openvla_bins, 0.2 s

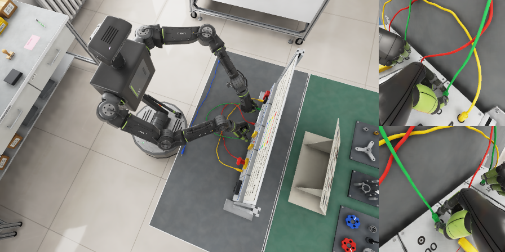R 322 72 1234, 66 73 21, 43 -58 69, 0, tips 14 36 124, 23 56 127, 7 45 63, -10 43 56, -22 41 51. L 383 -105 1282, 85 14 50, 26 -95 -17, 0, tips 12 -37 124, 16 -58 125, 7 -45 62, -10 -43 56, -22 -42 51. Base. Camera 1290, -7 -30 -95

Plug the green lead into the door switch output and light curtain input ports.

122 126 130 128 128 128 0 128 128 128 128 128 128 128 128 128 128 128 128 128 128 128 129 128 128 128 128 128 0 128 128 128 128 128 128 128 128 128 128 128 128 128 128 128 128 128 128
